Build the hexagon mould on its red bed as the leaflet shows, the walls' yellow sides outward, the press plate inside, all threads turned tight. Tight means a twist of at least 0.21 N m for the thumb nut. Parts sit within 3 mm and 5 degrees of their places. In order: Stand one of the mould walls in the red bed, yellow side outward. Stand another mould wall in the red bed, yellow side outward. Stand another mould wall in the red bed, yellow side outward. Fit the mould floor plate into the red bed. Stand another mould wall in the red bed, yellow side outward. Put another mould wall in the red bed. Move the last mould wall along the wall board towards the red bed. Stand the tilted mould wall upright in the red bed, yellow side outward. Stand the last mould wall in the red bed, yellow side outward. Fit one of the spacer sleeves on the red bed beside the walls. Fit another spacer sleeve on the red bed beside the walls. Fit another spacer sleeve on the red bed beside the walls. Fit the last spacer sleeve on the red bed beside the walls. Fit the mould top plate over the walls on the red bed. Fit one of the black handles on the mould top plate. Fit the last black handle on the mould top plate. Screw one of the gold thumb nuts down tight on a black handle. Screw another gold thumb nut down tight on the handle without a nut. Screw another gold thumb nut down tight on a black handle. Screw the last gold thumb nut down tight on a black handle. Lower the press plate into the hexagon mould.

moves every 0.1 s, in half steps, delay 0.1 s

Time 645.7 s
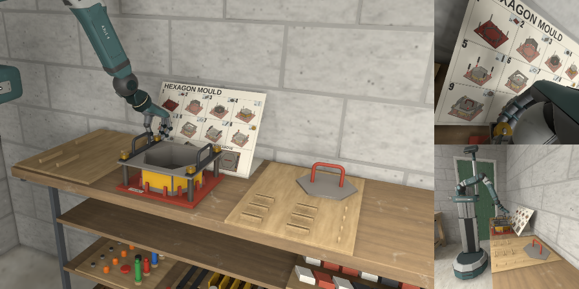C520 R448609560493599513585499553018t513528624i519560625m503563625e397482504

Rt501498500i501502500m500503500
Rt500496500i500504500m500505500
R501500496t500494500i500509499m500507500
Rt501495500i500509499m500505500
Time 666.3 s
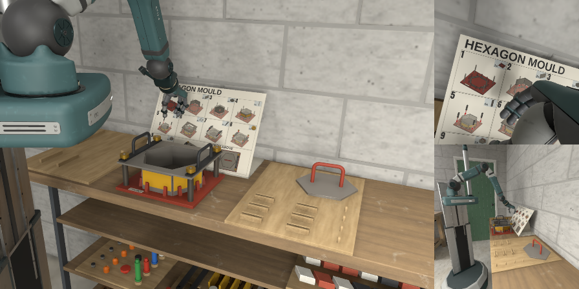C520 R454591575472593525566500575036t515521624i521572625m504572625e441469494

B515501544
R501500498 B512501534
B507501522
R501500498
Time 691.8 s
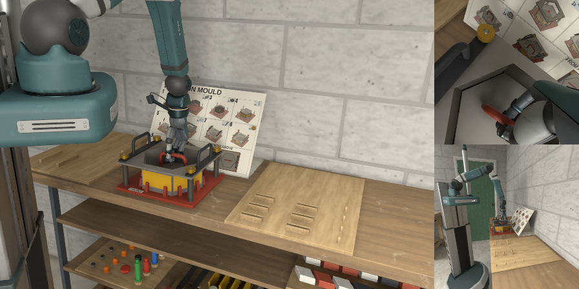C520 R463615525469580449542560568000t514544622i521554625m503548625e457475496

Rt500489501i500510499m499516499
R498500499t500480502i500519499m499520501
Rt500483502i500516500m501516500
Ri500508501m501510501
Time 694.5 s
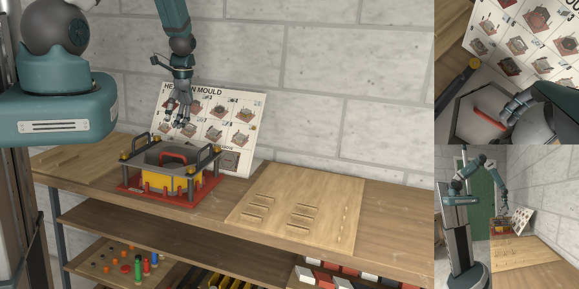C520 R466585529469580449542560568034t515523624i522571626m504572625e452456485

hold
hold
hold
hold
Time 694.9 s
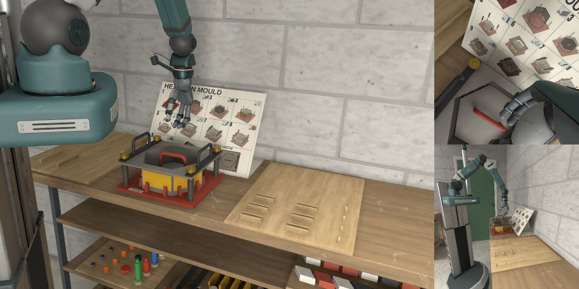C520 R466586529469580449542560568034t515523624i522571626m504572625e452456485

hold
hold
hold
hold
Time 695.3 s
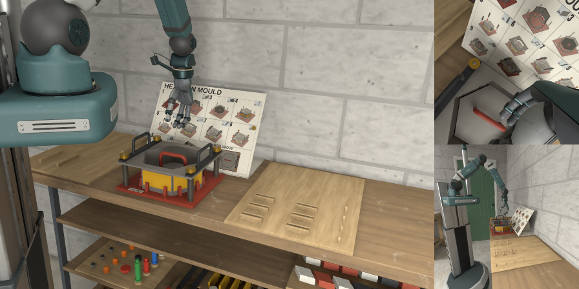C520 R466586529469580449542560568034t515523624i522571626m504572625e452456485

done
